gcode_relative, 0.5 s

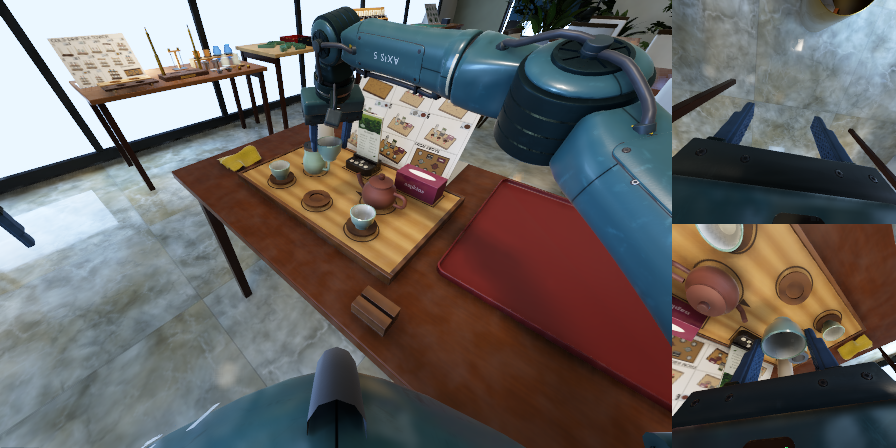R 639 17 933, 32 8 -94, -24 97 0, 56. L 393 600 847, 1 0 -100, -69 72 0, 79. Base. Head 0 43. Camera 112 1 1178, 73 0 -68, 0 -100 0

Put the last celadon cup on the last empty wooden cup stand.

T1 G91 G1 X0.0 Y0.0 Z0.0 A0.0 B0.0 C0.0 S46.5
M100 (base) -3.0 -0.2 2.4
